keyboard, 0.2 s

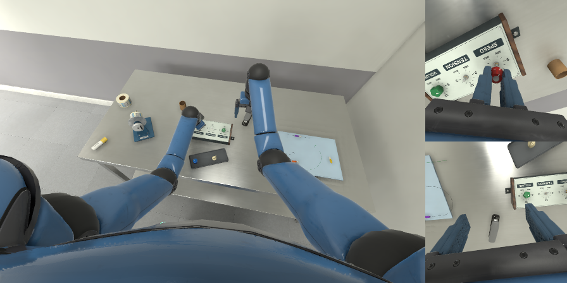R 162 624 519, 0 100 0, -99 0 10, 94. L -79 787 583, 8 91 42, -70 -25 67, 19. Camera 891, 0 86 52, 100 0 0

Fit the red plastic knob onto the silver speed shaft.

L> a1 f3 w1 x18
